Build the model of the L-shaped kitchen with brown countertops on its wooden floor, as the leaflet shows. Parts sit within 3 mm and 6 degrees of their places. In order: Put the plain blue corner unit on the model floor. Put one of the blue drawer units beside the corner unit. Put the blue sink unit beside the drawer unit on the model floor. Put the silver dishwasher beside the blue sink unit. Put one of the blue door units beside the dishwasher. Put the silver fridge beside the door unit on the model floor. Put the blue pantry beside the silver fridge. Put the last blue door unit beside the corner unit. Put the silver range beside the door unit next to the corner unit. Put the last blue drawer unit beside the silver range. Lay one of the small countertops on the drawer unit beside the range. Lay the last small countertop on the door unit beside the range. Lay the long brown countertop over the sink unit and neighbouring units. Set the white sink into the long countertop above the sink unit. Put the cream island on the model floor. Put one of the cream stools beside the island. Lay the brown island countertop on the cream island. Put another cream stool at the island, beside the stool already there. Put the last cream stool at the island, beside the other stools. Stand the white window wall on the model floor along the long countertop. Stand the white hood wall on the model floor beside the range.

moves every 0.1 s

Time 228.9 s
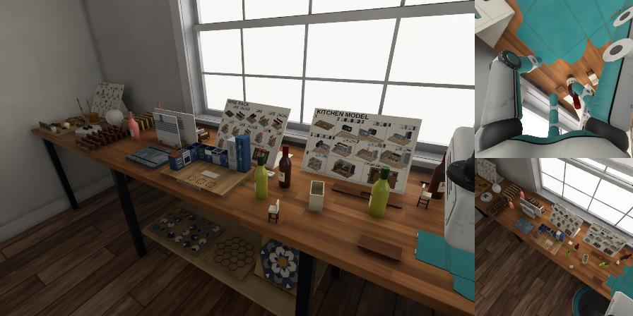C526 R713589418504600499421504561071t500456646i613464629m525535647r474535646l387464629e668454359

R485491543498459500500
R485492542499459501500
R485492542499460501500
R485492542498460501500
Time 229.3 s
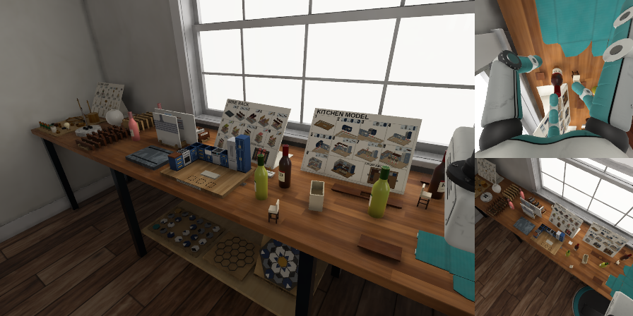C526 R706586437504600498400504505071t500456646i613464629m525535647r474535646l387464629e665458367

R485491543498460500500
R485491544499460501500
R485491545499460501500
R485491545498462501500
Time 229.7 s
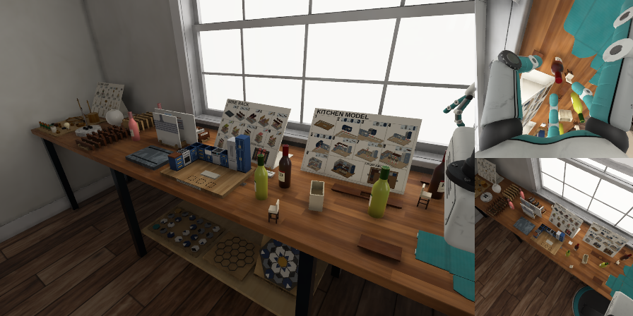C526 R700583457504600497415502448071t500456646i613464629m525535647r474535646l387464629e662466377

R485492542499467501500
R487493537499474501500
R490494529500481501500
R493495521500487500500
